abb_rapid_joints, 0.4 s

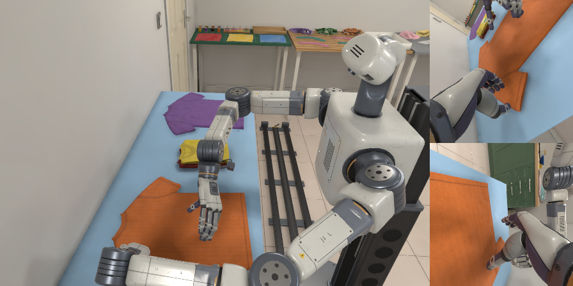R joints 84 14 -92 93 92 -43 -62, 512 147 97, 49 25 -84, -56 82 -8, 96, tips 15 -12 123, 21 106 124, 4 106 125, -13 107 122, -28 104 102. L joints 70 39 -60 48 105 -84 -98, 665 309 57, 21 -3 -98, 14 99 0, 40, tips 15 -19 124, 21 -74 125, 4 -75 125, -12 -75 122, -27 -77 109. Torso joints 609. Base. Camera 426 797 816, 5 -83 -55, -100 -6 1
T_ROB_R: MoveAbsJ [84.4,14.3,-92.0,92.5,92.1,-43.0,-62.0], vmax, fine, tool0;
T_ROB_R: g_MoveTo 96.0;
T_ROB_R: Set_thumb [15.0,-12.1,123.1];
T_ROB_R: Set_index [21.1,105.7,124.2];
T_ROB_R: Set_middle [4.0,106.3,125.3];
T_ROB_R: Set_ring [-12.5,106.7,121.6];
T_ROB_R: Set_little [-28.1,104.4,102.2];
T_ROB_L: MoveAbsJ [70.3,38.8,-59.8,48.2,104.7,-84.2,-98.2], vmax, fine, tool0;
T_ROB_L: g_MoveTo 40.1;
T_ROB_L: Set_thumb [14.9,-19.4,124.1];
T_ROB_L: Set_index [20.6,-74.4,125.5];
T_ROB_L: Set_middle [4.1,-74.7,125.0];
T_ROB_L: Set_ring [-12.1,-74.9,121.6];
T_ROB_L: Set_little [-27.3,-77.4,109.5];
Set_torso [608.6];
Set_base [0.0,0.0,0.0];

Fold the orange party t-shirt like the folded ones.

T_ROB_R: MoveAbsJ [85.7,4.2,-92.8,88.2,104.2,-52.0,-51.8], vmax, fine, tool0;
T_ROB_R: Set_thumb [14.9,-12.0,123.1];
T_ROB_R: Set_index [21.1,105.6,124.3];
T_ROB_L: MoveAbsJ [70.4,38.9,-59.8,48.4,104.7,-84.3,-97.9], vmax, fine, tool0;
T_ROB_L: g_MoveTo 40.2;
T_ROB_L: Set_thumb [15.0,-18.5,124.3];
T_ROB_L: Set_index [20.7,-74.3,125.5];
T_ROB_L: Set_middle [3.4,-74.5,125.4];
T_ROB_L: Set_ring [-12.1,-74.7,121.5];
T_ROB_L: Set_little [-27.2,-77.2,109.5];
Set_torso [606.0];
